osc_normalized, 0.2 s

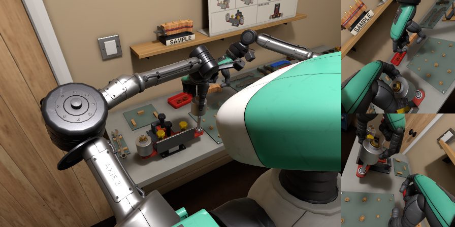R 555 -214 170, 1 0 -100, 49 87 0, 25, tips 17 19 106, 17 75 108, 6 44 74, -10 40 66, -21 39 59. L 479 -87 199, 0 0 -100, -93 37 0, 45, tips 15 -15 124, 24 -75 126, 6 -75 125, -10 -43 56, -22 -42 51. Base. Camera -24 263 627, 71 -34 -62, -46 -88 -5

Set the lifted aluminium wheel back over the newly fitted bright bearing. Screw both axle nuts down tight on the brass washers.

[0.000, 0.000, 0.000, 0.000, 0.000, 0.000, 0.48, 0.000, 0.000, 0.000, 0.000, 0.000, 0.000, 0.000, 0.000, 0.000, 0.000, 0.000, 0.000, 0.000, 0.000, 0.000, 0.001, 0.001, -0.008, 0.000, 0.000, 0.000, 0.37, 0.000, 0.000, 0.000, 0.000, 0.000, 0.000, 0.000, 0.000, 0.000, 0.000, 0.000, 0.000, 0.000, 0.000, 0.000, 0.000, 0.000, 0.000]
